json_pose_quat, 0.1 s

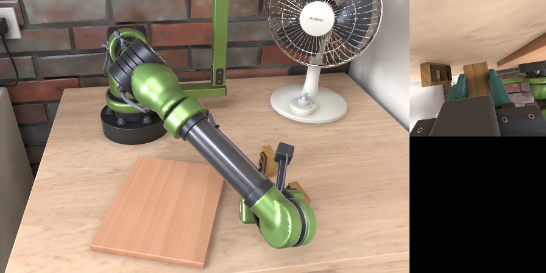R 347 229 45, -83 11 -55, -13 -99 0, 39. Camera 866 42 538, -82 13 -56, 15 99 1
{"arm": {"position": [0.347, 0.229, 0.045], "rotation": [0.033, -0.878, 0.056, 0.473], "gripper": 0.039}}

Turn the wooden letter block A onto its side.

{"arm": {"position": [0.348, 0.230, 0.037], "rotation": [0.032, -0.861, 0.057, 0.504], "gripper": 0.029}}
